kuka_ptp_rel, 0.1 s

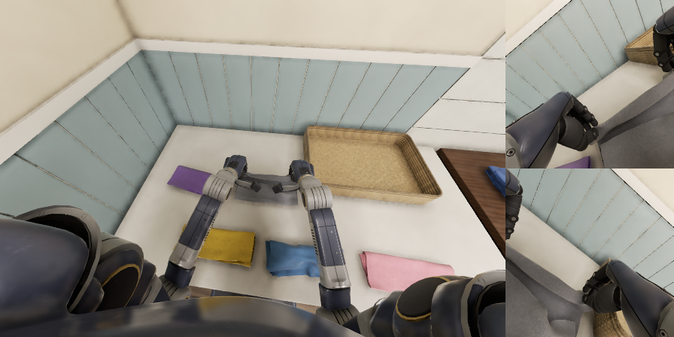R joints 47 -3 -62 108 -11 -51 11, 497 -99 81, 33 6 -94, 94 8 33, 1, tips 14 39 125, 21 55 126, 4 54 126, -13 47 122, -28 49 109. L joints -9 -3 -8 110 -11 -51 17, 488 102 81, 32 -8 -94, -94 4 -33, 0, tips 15 -34 124, 22 -50 125, 3 -48 125, -12 -47 122, -28 -49 109. Torso joints 611. Base. Head 8 55. Camera 104 10 662, 57 8 -82, 14 -99 0

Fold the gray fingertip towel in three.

R: PTP_REL {A1 -0.19, A2 -5.30, A3 3.54, A4 0.38, A5 1.31, A6 5.17, A7 -6.03}
R: GRIP(0.0)
L: PTP_REL {A1 -0.18, A2 -2.90, A3 -0.45, A4 0.43, A5 -2.55, A6 3.89, A7 1.84}
L: GRIP(0.0)
